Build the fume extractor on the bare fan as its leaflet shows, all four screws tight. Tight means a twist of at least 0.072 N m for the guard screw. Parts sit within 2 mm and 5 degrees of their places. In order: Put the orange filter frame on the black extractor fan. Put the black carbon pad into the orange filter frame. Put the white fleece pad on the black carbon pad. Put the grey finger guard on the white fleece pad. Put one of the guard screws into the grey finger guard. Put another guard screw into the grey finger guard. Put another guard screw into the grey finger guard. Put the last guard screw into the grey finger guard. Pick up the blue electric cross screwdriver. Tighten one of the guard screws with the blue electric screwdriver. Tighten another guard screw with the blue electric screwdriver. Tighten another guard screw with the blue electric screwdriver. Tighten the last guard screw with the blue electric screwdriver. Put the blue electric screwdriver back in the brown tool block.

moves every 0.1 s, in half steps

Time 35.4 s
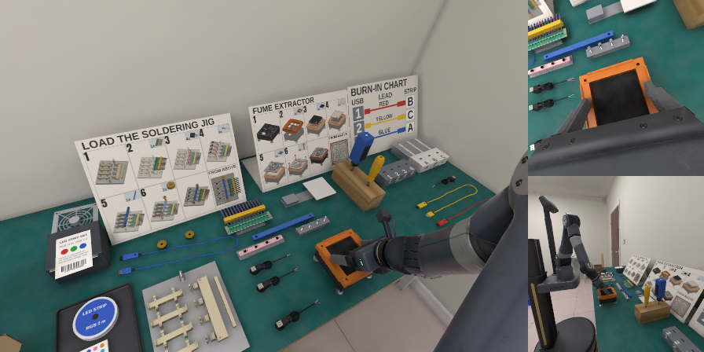C542 R573654353473581552588499547097e573530291

R499460513500500500505
R498464551
R497480592
R494494614
R492502618
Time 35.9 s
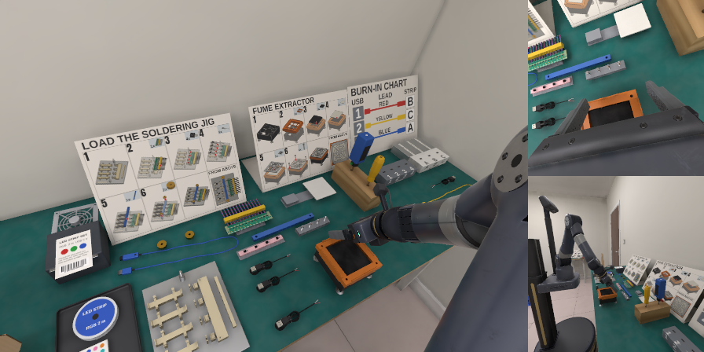C542 R572648370473581552588500547102e570531294

R493508621
R494512623502502501503
R493516622
R491518620502500501504
R492522618
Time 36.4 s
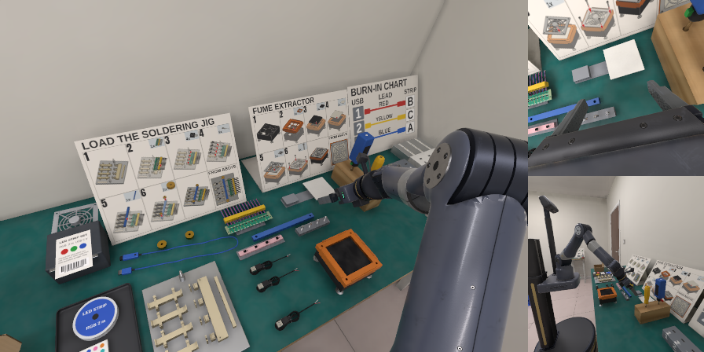C542 R571651403472581552588500547108e569548312

R492524607
R491526574
R489524541
R495514517
hold
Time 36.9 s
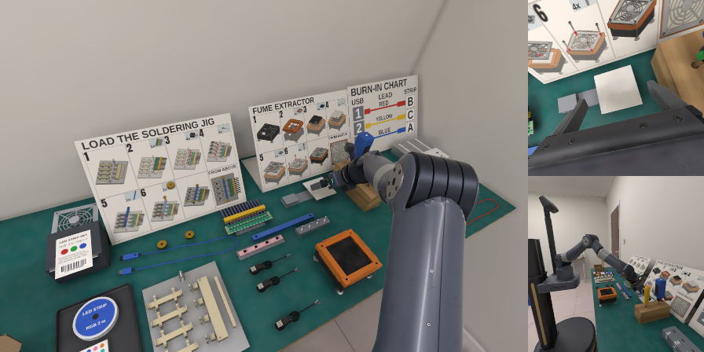C542 R569658421472581552588500547108e568563322

hold
R499498497
hold
hold
hold
R499498497
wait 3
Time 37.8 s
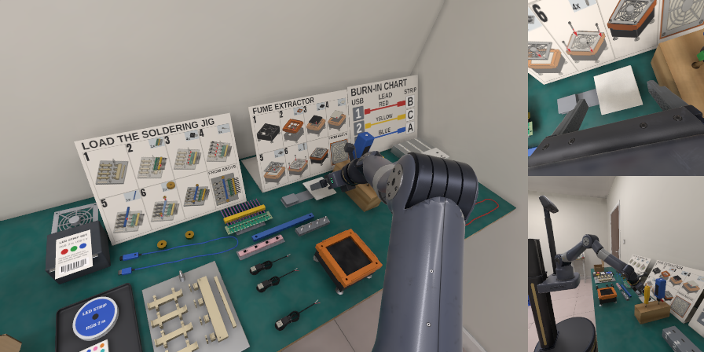C542 R569658421472581552588500547108e568563322

R493512506
R488528514500500500494
R486536518
R489532517
R490524513
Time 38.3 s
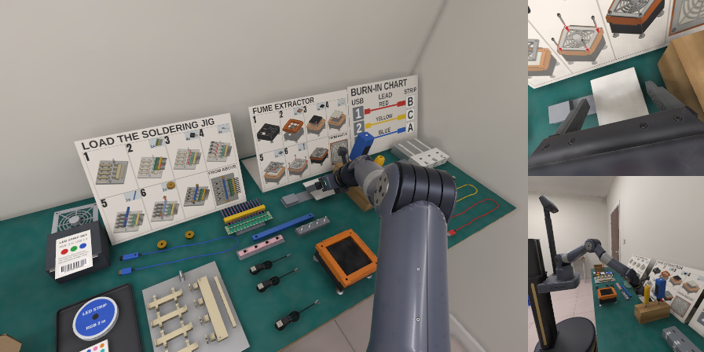C542 R566665425472581552588500547102e567571325

R494516510
R496506505
hold
hold
R501498498501498498485
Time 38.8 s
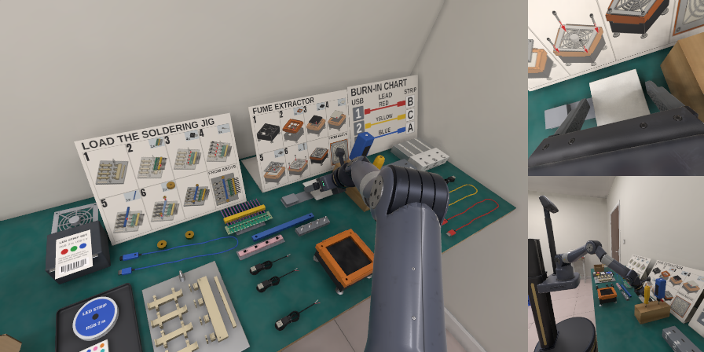C542 R565667427472581552588500547102e567574326

hold
R501498498500500500500
hold
hold
hold
R501482492500500500496
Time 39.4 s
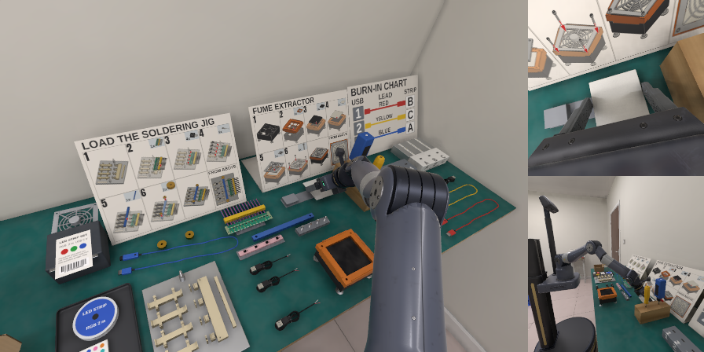C542 R565667427472581552588500548090e567574326

R501464481
R505454450
R508458419
R510462402
R509466395
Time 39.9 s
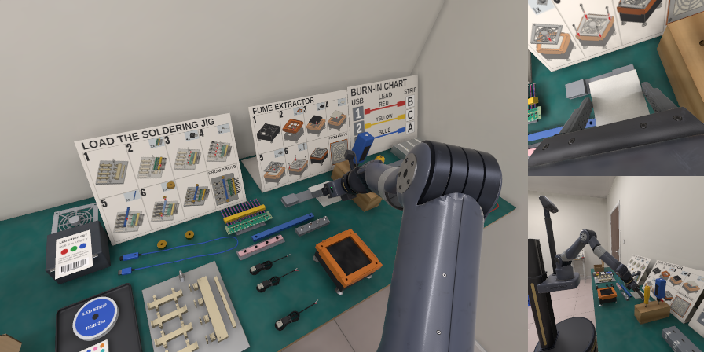C542 R567656408473581552588499547089e567555318

R509470394
R510472392
R510476392
R513476391
R511478390
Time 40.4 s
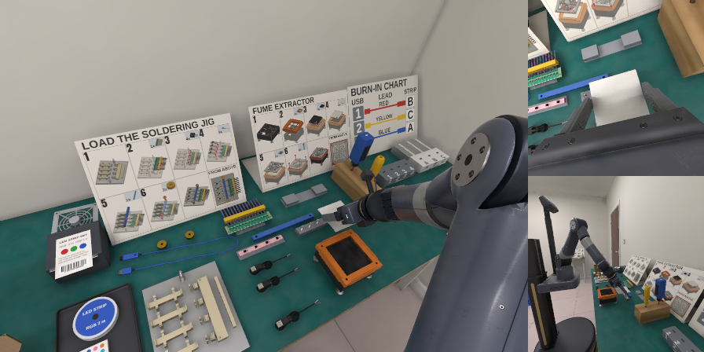C542 R570649379473581552588499547089e569536302

R511478390
R510482392
R509488400
R506498422
R505506452
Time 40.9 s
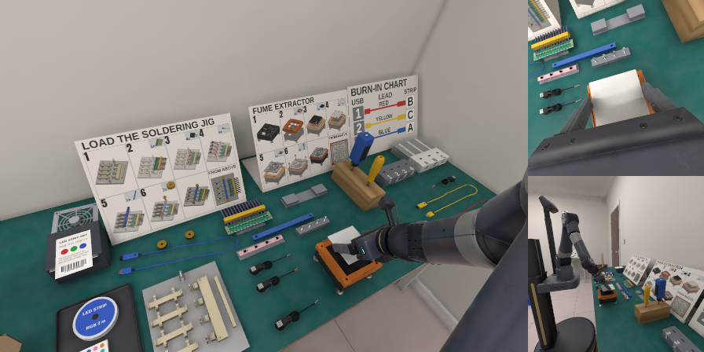C542 R572647354473581552588499547089e570526287

R503508477
hold
hold
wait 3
R501500503
hold
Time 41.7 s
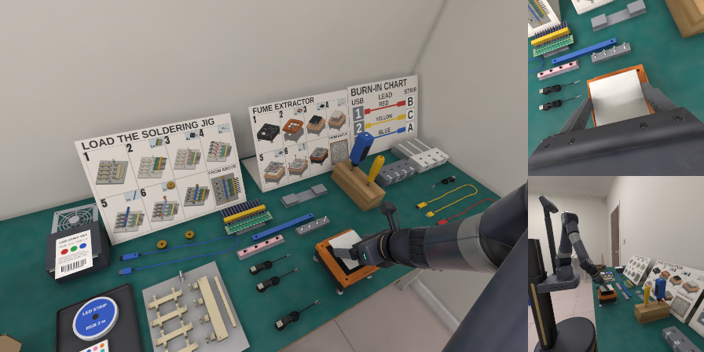C542 R572647353473581552588499547089e570526286

hold
hold
R501512498
R502524496
R502526496
R501520498
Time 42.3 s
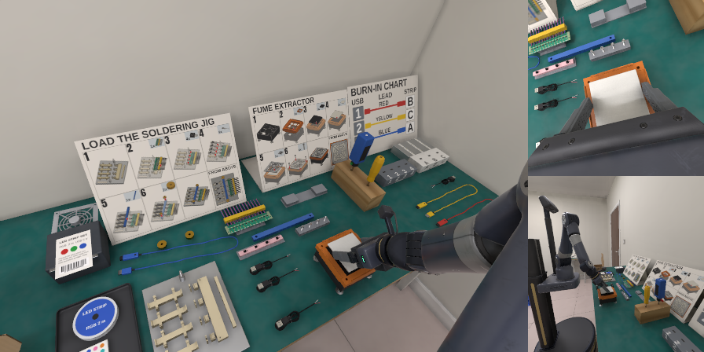C542 R573651353472581552588499547089e572528289

R501516498
R500510500
R500506500
hold
hold
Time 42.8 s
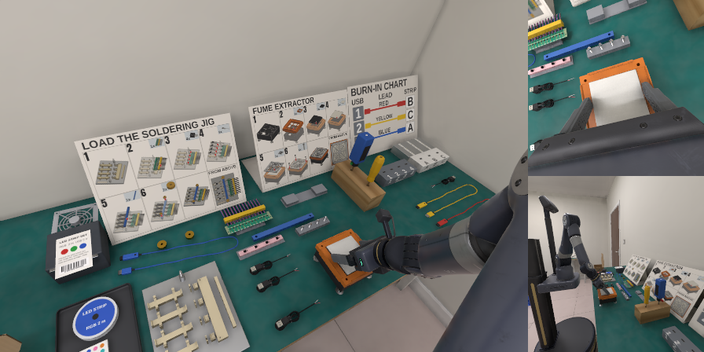C542 R573654353473581552588499547089e573530291

hold
R501498498500498500514
R501498498500498500508
hold
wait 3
R498494499
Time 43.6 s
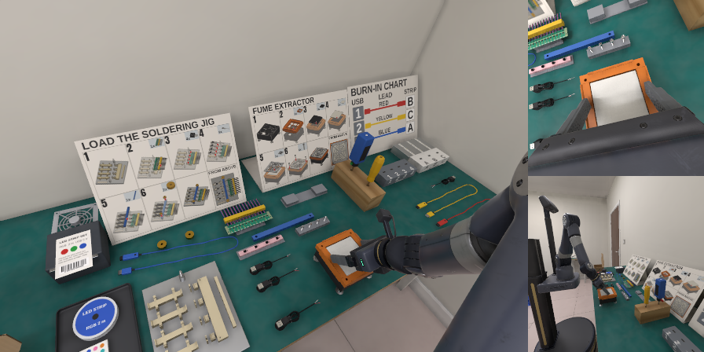C542 R573654353472581552588499548097e573530291

R498482499e498482499
R500466500e499466502
R500454500e498456499
R500450500e496454494
R501454498e497456497
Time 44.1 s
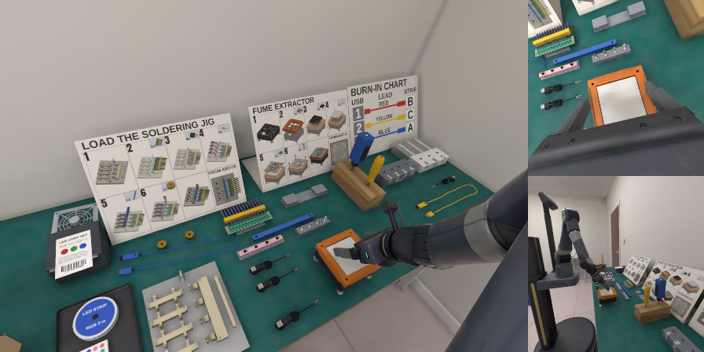C542 R573644353472581552588499548097e573521290

R501464498e501462503
R500474500e504470510
hold
hold
hold
